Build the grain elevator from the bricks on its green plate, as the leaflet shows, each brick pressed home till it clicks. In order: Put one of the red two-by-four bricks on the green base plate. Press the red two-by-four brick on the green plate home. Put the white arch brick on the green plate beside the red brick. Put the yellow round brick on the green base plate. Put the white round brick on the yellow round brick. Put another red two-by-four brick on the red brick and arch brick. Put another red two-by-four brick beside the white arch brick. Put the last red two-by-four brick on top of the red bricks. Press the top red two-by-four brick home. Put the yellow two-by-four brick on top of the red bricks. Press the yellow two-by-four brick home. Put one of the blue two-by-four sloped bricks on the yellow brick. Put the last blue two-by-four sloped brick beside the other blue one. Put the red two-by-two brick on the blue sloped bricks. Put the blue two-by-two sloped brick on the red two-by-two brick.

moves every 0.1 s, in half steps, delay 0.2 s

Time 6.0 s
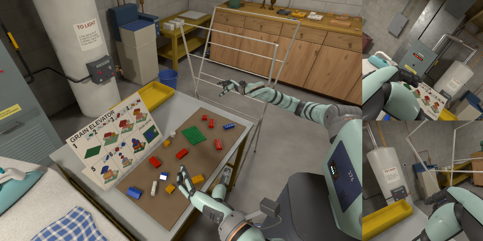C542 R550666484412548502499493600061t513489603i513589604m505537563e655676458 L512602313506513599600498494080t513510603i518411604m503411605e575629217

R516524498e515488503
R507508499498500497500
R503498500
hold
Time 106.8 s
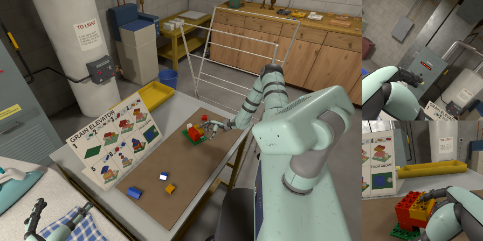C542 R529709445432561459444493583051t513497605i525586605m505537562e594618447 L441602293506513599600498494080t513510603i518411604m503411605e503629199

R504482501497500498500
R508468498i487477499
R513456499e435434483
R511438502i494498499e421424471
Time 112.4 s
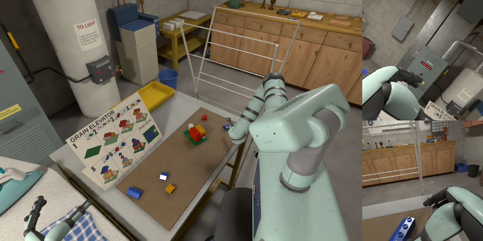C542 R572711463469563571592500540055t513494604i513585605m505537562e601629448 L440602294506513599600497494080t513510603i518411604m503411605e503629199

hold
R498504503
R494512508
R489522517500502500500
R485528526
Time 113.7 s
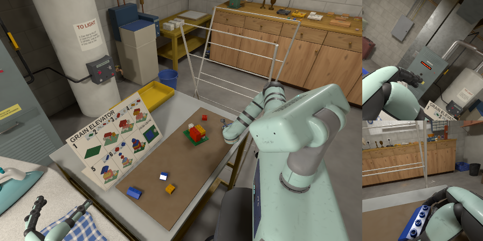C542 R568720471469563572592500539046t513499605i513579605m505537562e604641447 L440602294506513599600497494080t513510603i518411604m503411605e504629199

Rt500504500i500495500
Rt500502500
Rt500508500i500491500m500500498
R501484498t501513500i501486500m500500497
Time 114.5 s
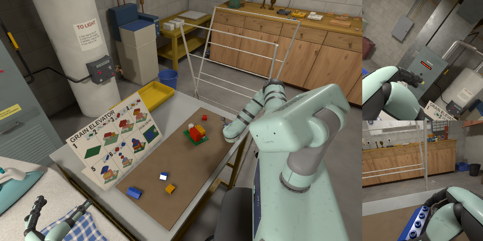C542 R567715471469563571592500540040t513502604i513574605m505537560e603637447 L440602294506513599600498494080t513510603i518411604m503411605e504629199

R431454463500492500500m500500497
R420462461500492500500
R418470460500490500500
R418474460502490501500m500500498
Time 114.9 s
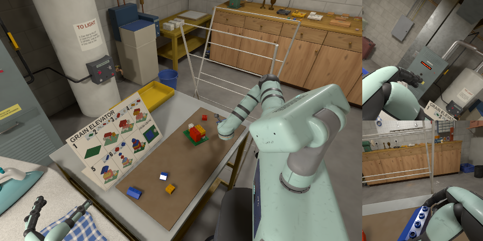C542 R554704464465563569589500545040t513502605i513573605m505537556e597632449 L440602294506513599600497494080t513510603i518411604m503411605e504629199

R418476460502490501500
R417480462500490500500e416514507
R418484465499492502500m500501498e402496502
R430492472499494502500e413494497
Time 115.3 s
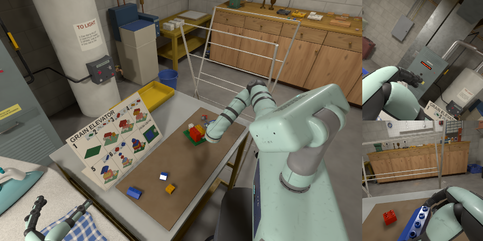C542 R535699455460563567586499551040t513502605i513573605m505537554e585640451 L440602294506514599600497494080t513510603i518411604m503411605e504629199

R446500481500494500500e434500494
R466506489
R487508498
R496506502
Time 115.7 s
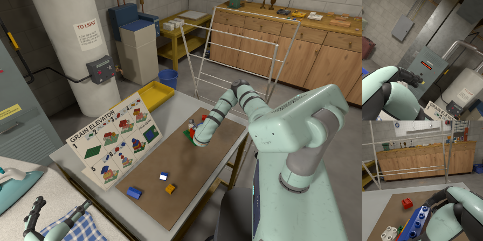C542 R520699450457563565583499555040t513502605i513573605m505538553e567640451 L440602294506513599600497494080t513510603i518411604m503411605e504629199

R500500500499498502500
hold
hold
R500500507500502500500
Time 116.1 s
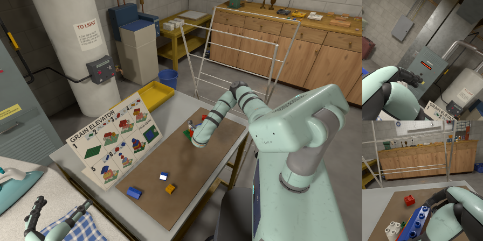C542 R519700450457563564583500556040t513502605i513573605m505538553e565642450 L440602294506513599600498494080t513510603i518411604m503411605e504629199

R497502515
R497504515500502500500
R498504511
R498502506
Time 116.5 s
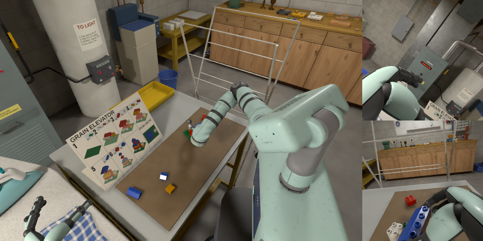C542 R518701452457563565584500555040t513502605i513573605m505538553e567642450 L440602294506513599600497494080t513510603i518411604m503411605e504629199

R499502502
R502504501
R503506499
R503506499
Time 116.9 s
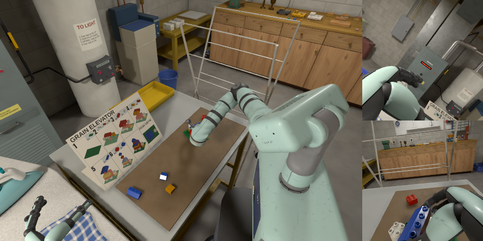C542 R518702453458563565584500555040t513502605i513573605m505538553e567644450 L440602294506513599600497494080t513510603i518411604m503411605e504629199

R503504499
R500504500
Rt498515499
hold
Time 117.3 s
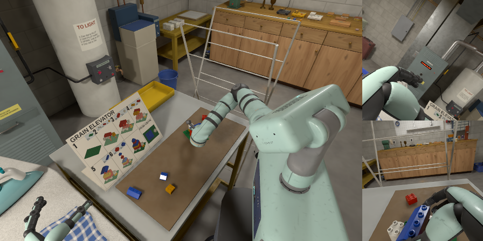C542 R518703453457563565584500555040t515502605i514573605m505538553e567645450 L440602294506513599600498494080t513510603i518411604m503411605e504629199

R502502501
hold
R502500501
R504498501500502500500
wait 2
R504500501
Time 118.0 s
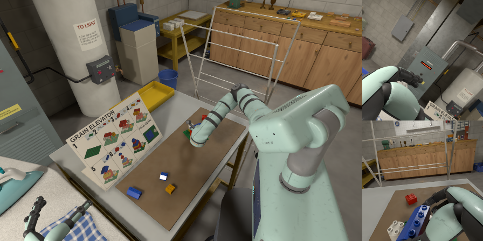C542 R518703453458563565584500554040t514502604i514573605m505538553e567645450 L440602294506513599600497494080t513510603i518411604m503411605e504629199

hold
R503502499
hold
hold
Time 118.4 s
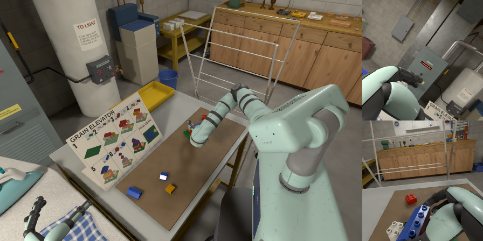C542 R518703453458563566584500554041t514502604i514573605m505538553e567645450 L440602294506513599600497494080t513510603i518411604m503411605e504629199

R502504501t498520500i500482499
R502508501t499534496i502469494m500500501
R503514499t500543491i503460489
R502520501498500499500t499543490
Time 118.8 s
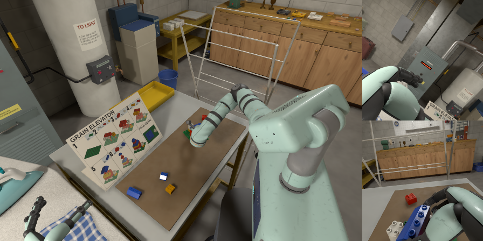C542 R518704453458562566584500554040t515502604i514573605m505538553e567645450 L440602294506513599600497494080t513510603i518411604m503411605e504629199

R502526504t499543490i502459488
R502528504t500543490m500500499
R502520504
R502514504
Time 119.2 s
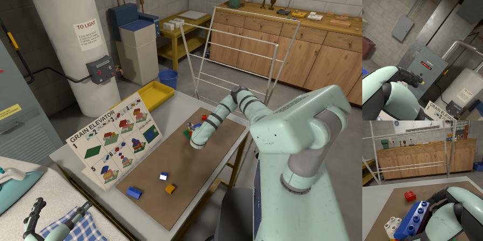C542 R518707453458563566584500554039t517503605i516573605m505538553e567648450 L440602293506513599600498494080t513510603i518411604m503411605e504629199

R502514504
Rt498533494i498468493
R502510504t499512500i499489500
R501504506t499499500i500501500
R501498506i501501500
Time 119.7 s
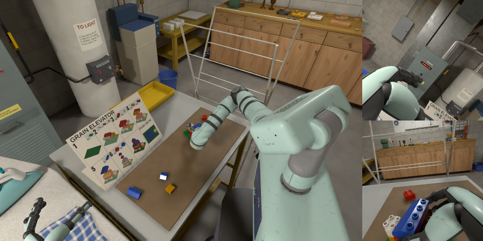C542 R518707453458563565584500554039t519503605i517573605m505538552e567649450 L440602293506513599600498494080t513510603i518411604m503411605e503629199

R501492506t500499500i501502500
R501482503t500499500i501502500
R502474501t500496500i500506500m500500502
R503480499t497495500i497506500m500499505
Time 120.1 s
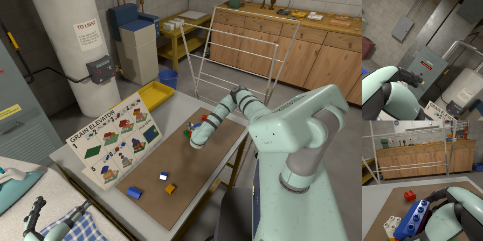C542 R518706453458563565584500554043t518500604i518575606m505538552e567648450 L440602294506513599600497494080t513510603i518411604m503411605e503629199

Rt496497500i496505500m500500506
Rt496499500i496502500m500500505
Rt497501500i497500500m500500505
Rm500499504
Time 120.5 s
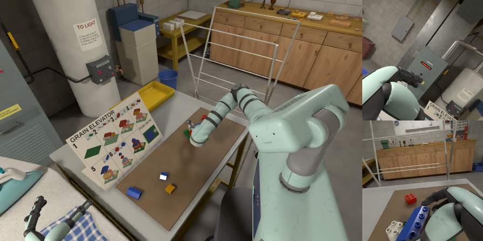C542 R518703453458563565584500554051t515496604i515582606m505537557e567645450 L440602294506513599600498494080t513510603i518411604m503411605e504629199

R496498502
R492498504t499503500i499498500m500500502
Rt500505500i500496500m500500501
Rt500505500i500496500
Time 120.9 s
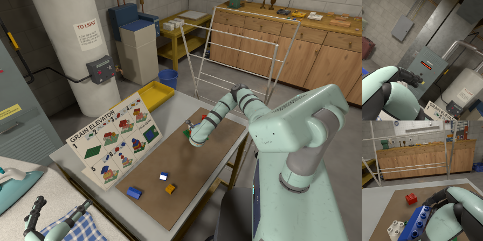C542 R517704454458563565584500554049t513497604i513582606m505536562e567645450 L440602294506513599600497494080t513510603i518411604m503411605e504629199

R501496498t500505500i500496500
Rt500505500i500496500
Ri500501500
Rt500501500i500499500
Rt501515500i501484500m500500499
Rt501530496i502467496m500500497
Rt503541490i504458490
R503500499i504459491m500500497
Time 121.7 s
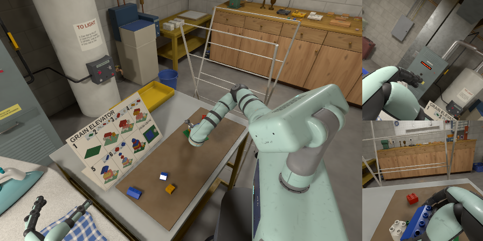C542 R517704454458563565584500554039t513505605i513576606m505537562e567646450 L440602294506513599600497494080t513510603i518411604m503411605e504629199

R501506498t503541489i503459489m500500497
R501512498
R502518501m500500497
R502524501
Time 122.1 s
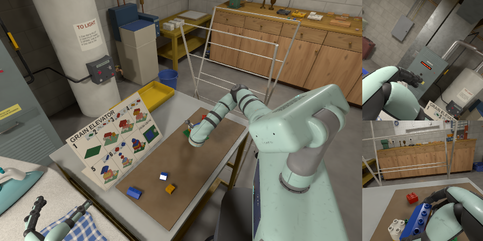C542 R517704454458563565584500554037t515507605i514576605m505537558e567646450 L440602294506513599600498494080t513510603i518411604m503411605e504629199

R502528501
R502528501t499540489i506458490m500500498
R502524501
hold
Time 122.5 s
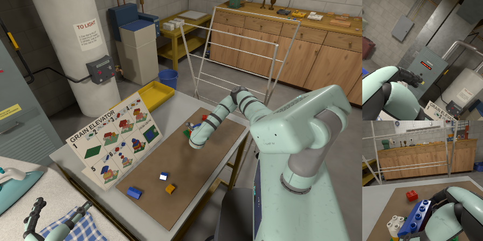C542 R517707454458562566584499555037t519507605i511576605m505537556e567649450 L440602293506513599600498494080t513510603i518411604m503411605e503629199

Rm501502500
R498516506t498531494i495466494m501501500
R497512508t499511499i497489500
R497508508t500499500i500501500m500499501
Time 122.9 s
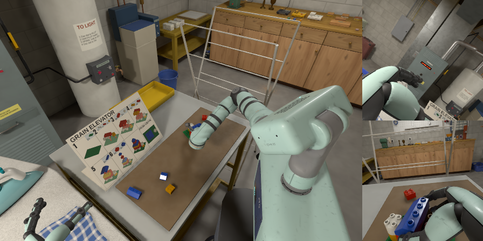C542 R517708453459564565585500553036t520507605i523576606m505536552e567650449 L441602293506513599600498494080t513510603i518411604m503411605e503629199

R497502508t500499500i502501500
R497494508t500498500i502501500
R497480508t500498500i501501500
R502468504t499494500i500505501m500500502
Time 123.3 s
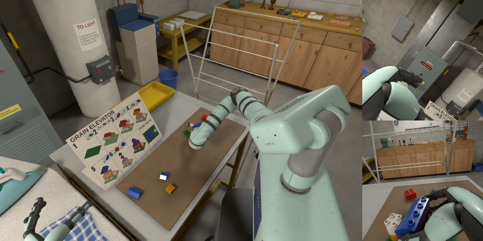C542 R517708453459564565584499554040t521505604i522578605m505536553e566649449 L440602293506513599600497494080t513510603i518411604m503411605e503629199

R504474498t495489500i495508500m500500505
R504488498t494493500i493505500m500501506
Rt494498500i493500500m501501506
Ri495497500m501501505
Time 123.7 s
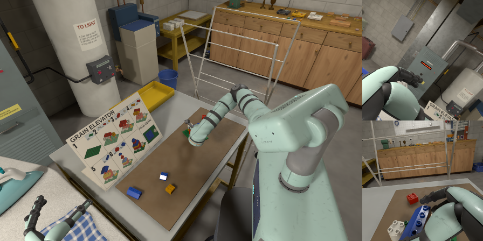C542 R517703454458563565584500554051t518496605i520585606m505535556e567646450 L440602294506513599600498494080t513510603i518411604m503411605e504629199

Ri497496500
Rt499501500i498497500m500500502
R501490498t499498500i498502499
R501478498t499498500i498504499
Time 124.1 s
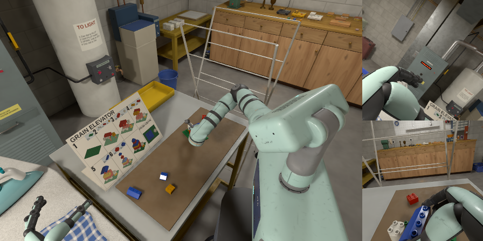C542 R517703454458563565584500554049t513497605i514581606m506537562e567646450 L440602294506513599600497494080t513510603i518411604m503411605e504629199

R498468496502494501500i499505498
R489460495509482501500
R479466491514468504500t500499500i500503499
R470482487514456507500
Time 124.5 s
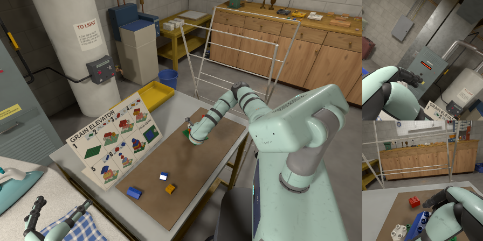C542 R516698454455562564582499557052t513495605i512582606m505536562e567643451 L440602294506513599600497494080t513510603i518411604m503411605e504629199

R465494484515448510500e519504501
R465500484516446513500e528506502
R468504483513446513500e532502502
R468504483508444513500
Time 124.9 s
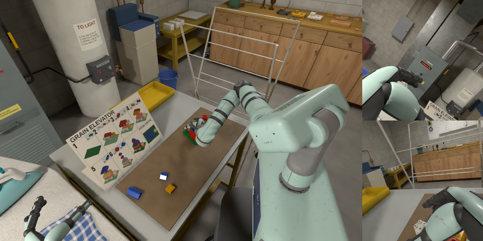C542 R508695450432552551558495582053t513494605i512582606m505536562e570641451 L440602294506513599600498494080t513510603i518411604m503411605e504629199

R469506482506444513500
R468506479503444514500
R467504481501442513500
R466504479499442512500
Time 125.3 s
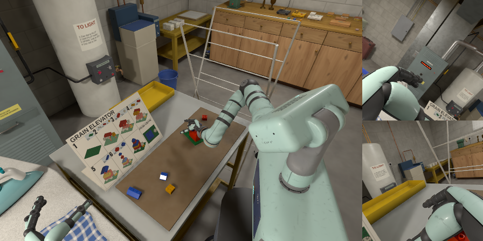C542 R499696446412542521520494598053t513494605i512582606m505536562e577640451 L440602294506513599600497494080t513510603i518411604m503411605e504629199

R465504477499444509500
R462504474497442508500
R458504472497442505500
R456502468497442501500
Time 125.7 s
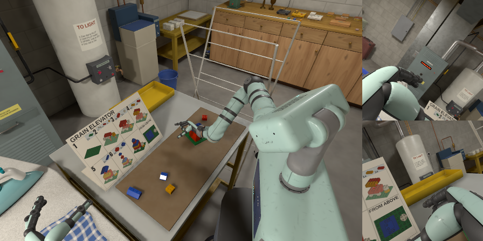C542 R491697439408534481478494597053t513494605i512583606m505536562e581636451 L440602294506513599600497494080t513510603i518411604m503411605e504629199

R451500462498444496500
R448500456501444491500
R443500448504446486500
R441500441511452481500e446514498
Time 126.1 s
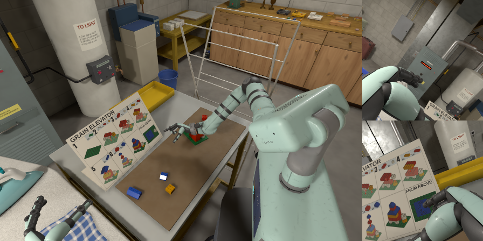C542 R480698430425534443438496579053t513494605i512583606m505536562e580637451 L440602294506513599600497494080t513510603i518411604m503411605e504629199

R437500436516460477500e440512496
R438498430521468476500e428498493
R446496426523476479500e403458486
R458494433522484486500e393424477
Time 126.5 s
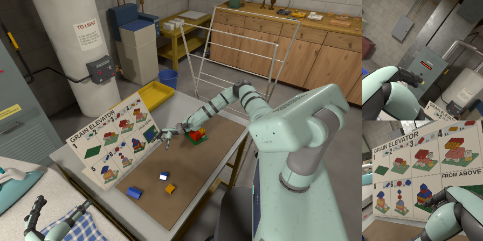C542 R467700416454549426415502553053t513494605i512583606m505536562e569640451 L440602294506514599600497494080t513510603i518411604m503411605e504629199

R468494447522490488500e400414467
R470494451521492490500e400424455
R467498435524494489500e385418431
R458502415529496488500e367414397 Le500498500
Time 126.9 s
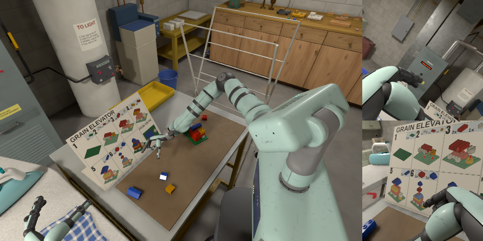C542 R458700402469565430410503543053t513494605i512583606m505536562e548627446 L440602294506513599600497494080t513510603i518411604m503411605e504629199

R460502406531498489500e374424375 Le500498500
R468512404527500492500
R477514415518502495500
R488520432510502499500e443492405
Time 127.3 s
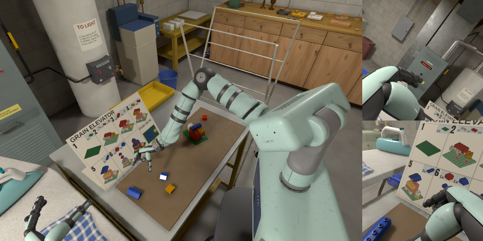C542 R450702384477580445409502541053t513494605i512583606m505536562e522611426 L440602294506513599600497494080t513510603i518411604m503411605e504628199

R496520456e462504431
R500516478e478508464
R501508491500500500500e491508484
Re497506498
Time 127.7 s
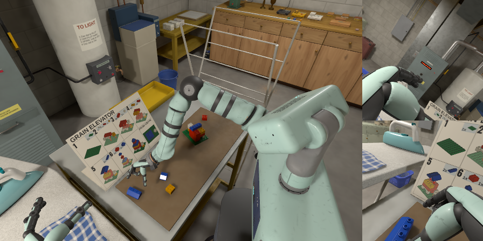C542 R447707371477584450409500542053t513494605i512583606m505536562e509607405 L440602293506513599600497494080t513510603i518411604m503411605e504629199

hold
hold
hold
hold
hold
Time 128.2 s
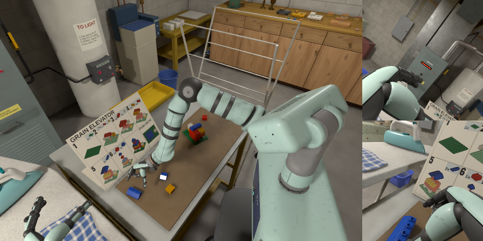C542 R447708370477584451409500541053t513494605i512583606m505536562e508608404 L440602294506513599600497494080t513510603i518411604m503411605e504629199

R502498504
hold
hold
R501506498
R499516494
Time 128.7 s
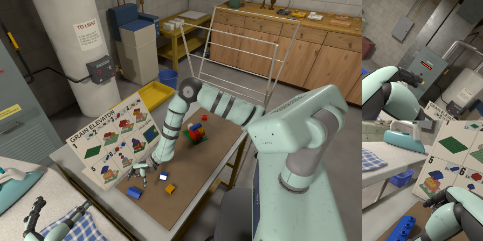C542 R447708370477584450409500541053t513494605i512583606m505536562e508608404 L440602294506513599600497494080t513510603i518411604m503411605e504629199

R495528489500502500500
R494536484
R494534484500502500500
R494528487t500503500i500499500e484530473
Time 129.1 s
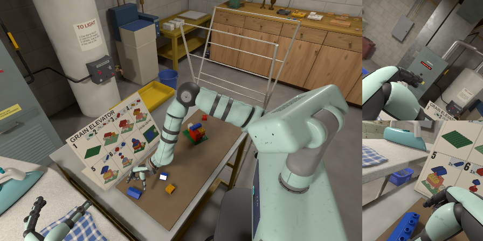C542 R446713368477584451409500542053t513494605i512583606m505536562e506612402 L440602294506513599600497494080t513510603i518411604m503411605e504629199

R497518491t500505500i500497500
R500508493i500498500
R501502498t500504500i500500499
Rt500504500i500506499
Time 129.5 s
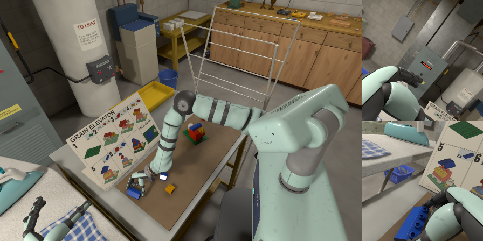C542 R444719365477584451410500543047t513497605i512579607m505536562e503618398 L440602294506513599600497494080t513510603i518411604m503411605e504629199

Rt500504500i500507498
Rt500504500
Rt500504500
Rt500504500
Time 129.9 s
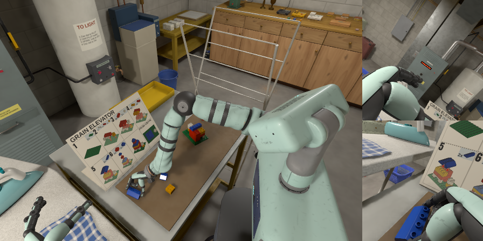C542 R444719365477584451410500543044t513502605i512581606m505536562e503619397 L440602294506513599600497494080t513510603i518411604m503411605e504629199

hold
Ri500499500
R503496502t500507500i500494501m500500498
R503484502t500512500i500488502m500500497
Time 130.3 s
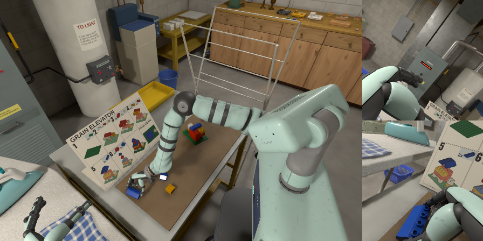C542 R444719365477584451410500543042t513504605i512582606m505536562e503619397 L440602294506513599600497494080t513510603i518411604m503411605e504629199

R507470504500498500500t501513500e503474495
R521456519500490500500t501514500m500500497
R538448537500482500500t501515500m500500497
R552456556500478500500i501493501
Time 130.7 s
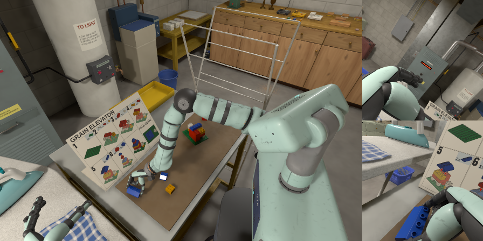C542 R445715366478584451409500541040t513504605i512578607m505536559e503615397 L440602294506513599600497494080t513510603i518411604m503411605e504629199

R563468568500476500500m500500497
R569474573498474499500
R570478571498474499500
R570482571498474499500m500500498e615534620
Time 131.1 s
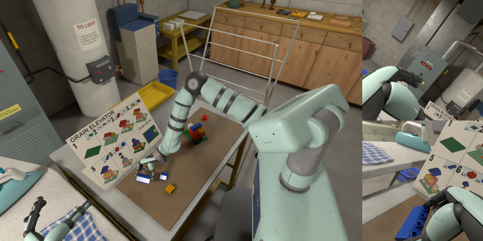C542 R457707378486584448403500526040t513504605i513578607m505536556e514608414 L440602294506513599600497494080t513510603i518411604m503411605e504629199

R570484568498474499500e634556616
R564484567500476500500
R556488564500480500500
R557484567502480501500i499493501m500501499e626576548 Le498500503
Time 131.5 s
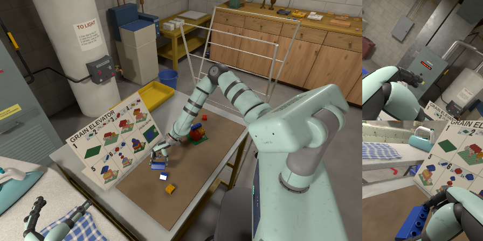C542 R470704391496584445400501509040t513504605i513578607m505537554e538613439 L440602294506513599600498494080t513510603i518411604m503411605e504629199

R566484570502478501500
R570484568500476500500
R570488568498474499500
R566486570497474501500e551502503
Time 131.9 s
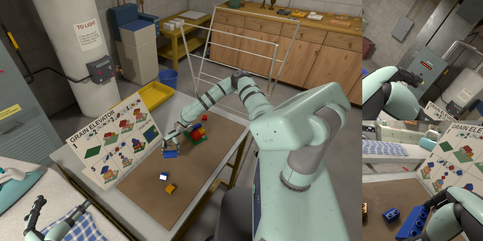C542 R486701408506584447400501490040t513505605i512578607m505537553e565627450 L440602294506513599600497494080t513510603i518411604m503411605e504629199

R564488569499476502500e548504501
R564490567500476500500e545522501
R565490568500474500500e545540501
R569492570498476499500e544556498
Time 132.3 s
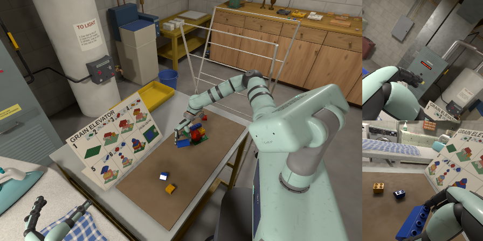C542 R500698423515584448404500471040t513505605i512579607m505537553e578628451 L440602294506513599600497494080t513510603i518411604m503411605e503630199

R569496570499476497500e533560498
R561500567501478498500e525554495
R550506555501482498500e513552494
R537508539501486498500e503544495
